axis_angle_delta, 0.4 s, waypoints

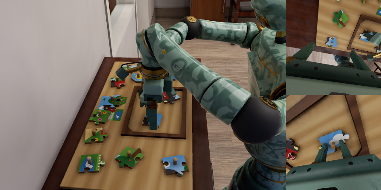R 515 65 957, 0 0 -100, 25 97 0, 38. L 475 286 1151, 0 0 -100, 0 -100 0, 110. Base. Camera 399 927 1655, 14 -81 -57, -99 -14 -5

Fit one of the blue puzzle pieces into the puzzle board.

right position: 0.1 0.0 0.0; gripper: 0.6
left position: 0.0 0.0 0.0
